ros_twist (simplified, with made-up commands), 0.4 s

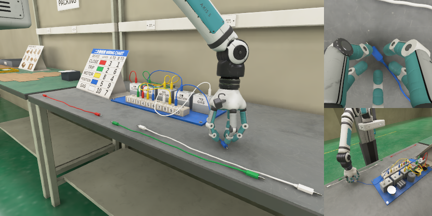R 523 -473 31, -8 -4 -100, 76 65 -8, 39, tips 0 -28 146, 26 -9 146, 16 22 146, -16 22 147, -26 -8 147. Camera -80 -672 302, 77 57 -29, 59 -80 2

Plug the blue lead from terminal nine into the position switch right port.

twist: {linear: {x: -0.001, y: 0.000, z: -0.040}, angular: {x: 0.00, y: 0.01, z: -0.01}}
gripper: {position: 0.034}
thumb: {thumb_x: 0.000, thumb_y: -0.004, thumb_z: 0.000}
index: {index_x: -0.010, index_y: 0.003, index_z: 0.000}
middle: {middle_x: -0.007, middle_y: -0.008, middle_z: 0.000}
ring: {ring_x: 0.007, ring_y: -0.011, ring_z: 0.000}
little: {little_x: 0.014, little_y: 0.004, little_z: 0.000}
